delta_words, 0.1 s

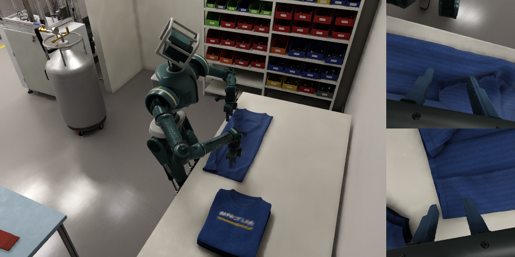R 181 1260 1245, -1 100 0, 41 1 91, 41. L 199 1246 1654, 0 100 0, 41 0 91, 55. Base. Camera 2156, -2 63 78, 100 3 0

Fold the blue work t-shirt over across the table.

R right 8 down 1 near 5 tipaway 0 open 2 L left 14 up 1 near 33 tipaway 0 close 1 B500500500
